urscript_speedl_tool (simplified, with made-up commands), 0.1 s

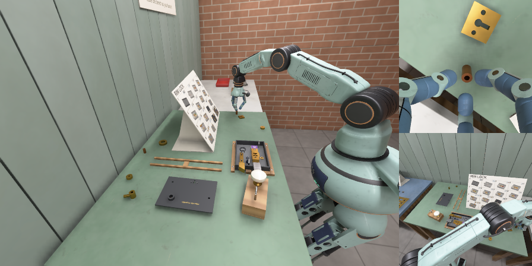R 239 475 1177, -1 100 -1, -100 -1 -5, 24, tips 0 -20 147, 17 10 147, -17 10 147. Base. Camera 524, -3 49 87, 100 6 0

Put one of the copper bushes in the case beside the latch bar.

speedl(in_tool([0.001, 0.004, 0.057, 0.00, 0.00, 0.00]), a=5)
rq_move(226)
set_thumb([0.000, 0.050, 0.000])
set_index([-0.051, -0.030, 0.000])
set_middle([0.054, -0.028, 0.000])
set_base([0.000, 0.000, 0.00])
